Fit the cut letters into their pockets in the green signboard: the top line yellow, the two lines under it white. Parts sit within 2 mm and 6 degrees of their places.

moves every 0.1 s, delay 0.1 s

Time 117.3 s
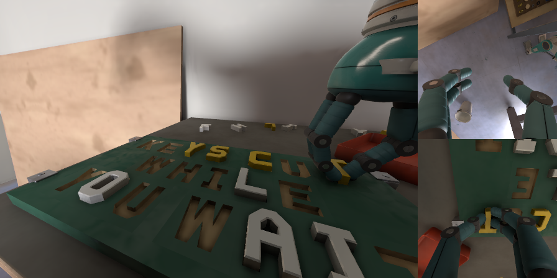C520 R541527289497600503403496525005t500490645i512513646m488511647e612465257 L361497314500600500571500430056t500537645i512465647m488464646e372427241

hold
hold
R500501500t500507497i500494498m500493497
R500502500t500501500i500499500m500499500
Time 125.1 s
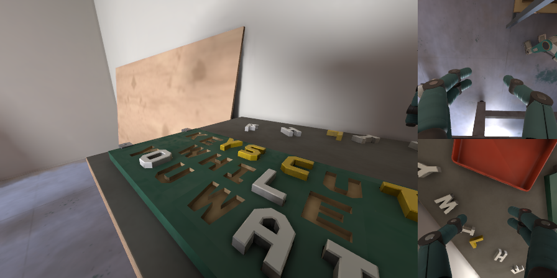C520 R596511307499600499413499451073t500455646i512544647m488544646e625457237 L364494319500600500569500428056t500537645i512465647m488464646e373425246

R550513520501473499500e498507506
R541515516500478499500
R525512511501486500500
R512510506500492500500
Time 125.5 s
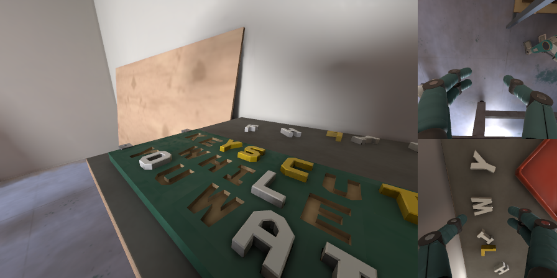C520 R615517314500600499433499425073t500454646i512544647m488544646e624461239 L363495319500600500569500428056t500537645i512465647m488464646e373425246

R504504503
hold
hold
hold
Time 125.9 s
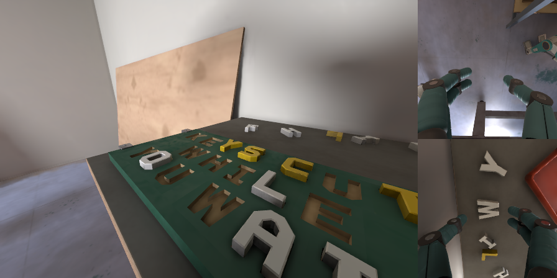C520 R619519315500600499439499421073t500454646i512544647m488544646e624462240 L364495319500600500569500428056t500537645i512465647m488464646e373425246

hold
R500505499t500505500i500495500m500495500
R500511499
R500515499501500499500t500505500i500495500m500495500
R499516500t500505500i500495500m500495500
